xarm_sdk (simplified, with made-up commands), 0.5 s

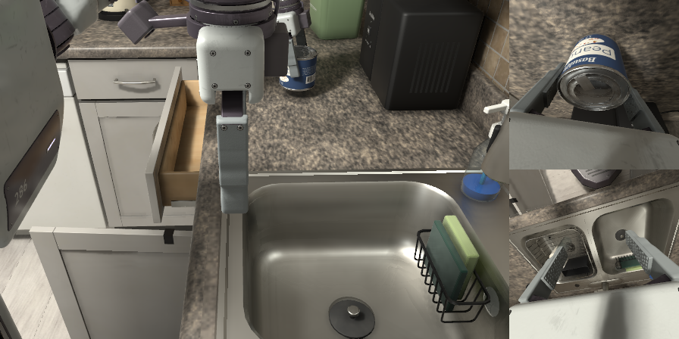R 384 -119 436, 0 0 -100, 0 100 0, 104. L 537 596 238, 24 -9 -97, 35 94 0, 89. Camera 392 -479 681, 2 82 -58, 100 -3 0
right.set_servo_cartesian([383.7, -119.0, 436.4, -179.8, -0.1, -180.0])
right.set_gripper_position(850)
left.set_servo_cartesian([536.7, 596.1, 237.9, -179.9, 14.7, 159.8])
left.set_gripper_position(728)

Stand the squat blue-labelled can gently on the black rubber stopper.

right.set_servo_cartesian([383.4, -119.2, 436.3, -179.9, -0.1, -180.0])
left.set_servo_cartesian([536.5, 596.1, 253.7, -180.0, 14.7, 159.8])
left.set_gripper_position(650)
